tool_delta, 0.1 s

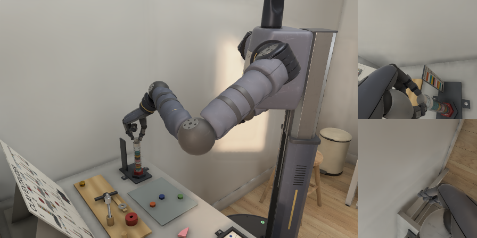R 124 543 1223, -97 -11 -22, -17 95 26, 96, tips 15 -12 123, 21 106 124, 4 106 125, -13 107 122, -28 104 102. L -164 458 932, 0 100 0, 97 0 -25, 7, tips 15 -32 124, 15 -62 125, 6 -45 64, -10 -42 57, -22 -41 52. Base. Camera 638, 0 38 93, 100 0 0

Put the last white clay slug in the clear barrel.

R499499500500500500500t500500500 L499500509501500500493t501494499i501506498m500500500r500500500l500500500 B500500500
